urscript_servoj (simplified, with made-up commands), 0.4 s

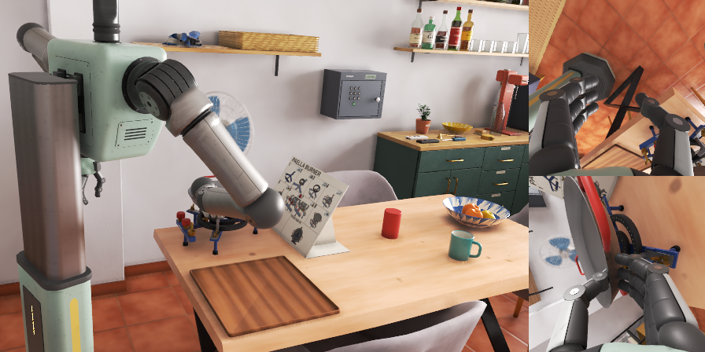R joints 30 35 -88 113 22 -44 -141, 468 49 181, 67 50 -55, -43 -34 -83, 0, tips 0 -11 145, 23 6 146, 0 6 146, -23 7 146. L joints -1 106 -60 142 -33 -30 -48, 172 396 183, 1 0 -100, 96 27 1, 55, tips 0 37 145, 23 -35 146, 0 -36 147, -23 -35 146. Torso joints 882. Base. Camera -552 -1164 789, 68 67 -29, 71 -70 6
right: servoj([0.5273, 0.6069, -1.5355, 1.9776, 0.3866, -0.7728, -2.4540])
right: rq_move(255)
right: set_thumb([0.000, -0.011, 0.145])
right: set_index([0.023, 0.006, 0.146])
right: set_middle([0.000, 0.006, 0.146])
right: set_ring([-0.023, 0.007, 0.146])
left: servoj([-0.0107, 1.8418, -1.0430, 2.4765, -0.5679, -0.5228, -0.8315])
left: rq_move(144)
left: set_thumb([0.000, 0.037, 0.145])
left: set_index([0.023, -0.035, 0.146])
left: set_middle([0.000, -0.036, 0.147])
left: set_ring([-0.023, -0.035, 0.146])
set_torso([0.882])
set_base([0.000, 0.000, 0.0000])

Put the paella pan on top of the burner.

right: servoj([0.5285, 0.5561, -1.5411, 1.9318, 0.4140, -0.7531, -2.4735])
right: set_thumb([0.000, 0.026, 0.118])
right: set_index([0.023, -0.012, 0.136])
right: set_middle([0.000, -0.012, 0.136])
right: set_ring([-0.023, -0.012, 0.136])
left: servoj([-0.0109, 1.8418, -1.0441, 2.4787, -0.5665, -0.5258, -0.8313])
left: set_index([0.023, -0.035, 0.147])
left: set_ring([-0.023, -0.036, 0.147])
set_base([0.000, 0.000, 0.0002])
